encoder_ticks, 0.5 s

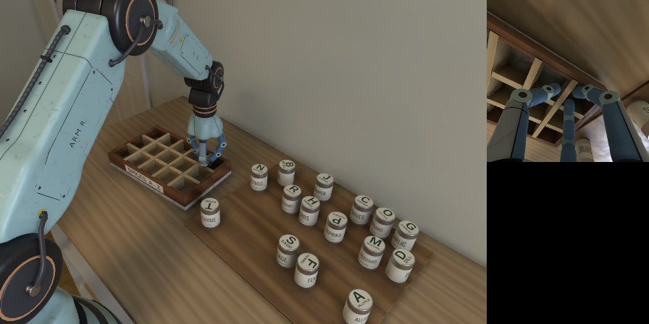R joints -24 43 87 0 47 103, 511 243 52, -2 3 -100, 20 -98 -3, 20, tips 0 -22 146, 13 10 144, -12 10 144. Torso joints 318. Base. Camera 26 -410 678, 54 57 -62, 73 -69 1
1770,2536,3036,2049,2580,3220,20,0,-22,146,13,10,144,-12,10,144,318,0,0,2048

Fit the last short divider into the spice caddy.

1768,2500,3032,2050,2621,3221,41,0,-22,147,25,12,148,-31,13,149,317,0,0,2048
